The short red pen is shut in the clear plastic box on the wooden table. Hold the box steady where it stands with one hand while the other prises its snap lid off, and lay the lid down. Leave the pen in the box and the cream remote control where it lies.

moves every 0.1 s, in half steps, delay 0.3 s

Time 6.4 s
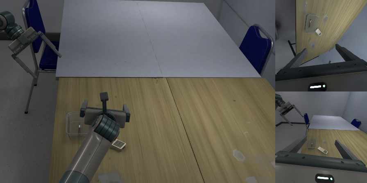C533 R480700527495533594600507503128e444707394 L418707598571565474567447552128e296706620

R446616546503502494500 L525590487527506508500
R446614546 L525590487526506510500
R444614544503502494500 L526590486525506509500
R444616544 L528588487525506509500
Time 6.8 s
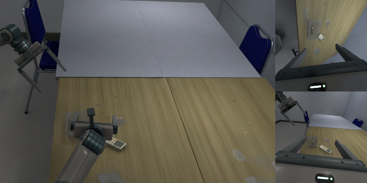C533 R470723537497531595600503503128e436720398 L423726596567572483572443540128e299708621

R444616544503502494500 L526588489526506507500
R446616546503502494500 L523586486526506507500
R445616547503502494500 L520586480526506507500
R446616546503502494500 L514580469525506509500
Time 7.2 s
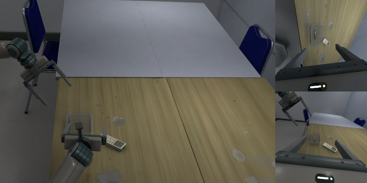C533 R462741544498530595600500502128e426731403 L428739594564577491575441530128e306712621

R450614547 L505570461525506509500
R463606550503502497500 L499558456520504507500
R477594552501502496500 L495546458517504505500
R488574546501502496500 L494534465513504504500
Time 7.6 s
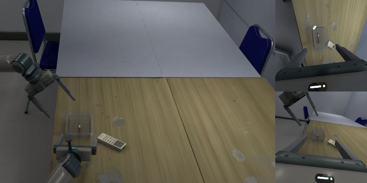C533 R453761552500529596600497501128e416740411 L431754590560580500579441518128e313720617

R495554536 L494524473510502504500e510522482
R498530520
hold
hold
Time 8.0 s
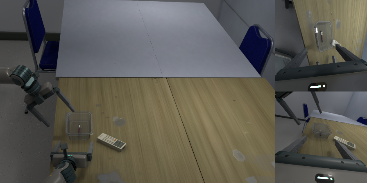C533 R450776561501527596600495500128e410744421 L430761584558582506581442511128e315726612

L497498497
R499498499
hold
hold
hold
